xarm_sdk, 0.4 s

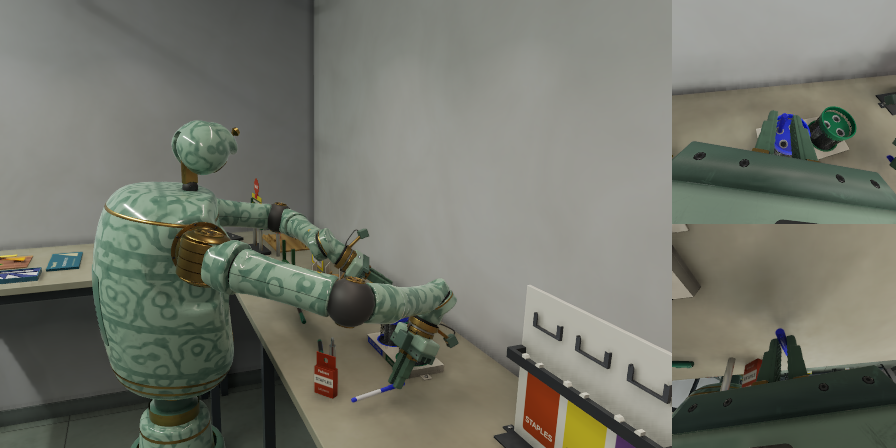R 467 -324 902, -45 -1 -89, 11 -99 -4, 10. L 577 -39 1024, 78 -33 -53, -41 -91 -3, 19. Base. Camera -71 -1351 1540, 34 91 -23, 94 -35 1
right.set_servo_cartesian([466.8, -324.1, 902.1, -177.4, 26.5, 7.4])
right.set_gripper_position(77)
left.set_servo_cartesian([577.2, -39.4, 1024.3, -176.8, -58.1, -26.7])
left.set_gripper_position(147)
base.move(0.0, 0.0, 0.0)

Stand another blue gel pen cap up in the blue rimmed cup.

right.set_servo_cartesian([487.0, -288.8, 960.1, -170.0, 11.8, 13.3])
right.set_gripper_position(56)
left.set_servo_cartesian([551.2, -4.8, 1027.8, -158.6, -46.2, -44.6])
left.set_gripper_position(255)
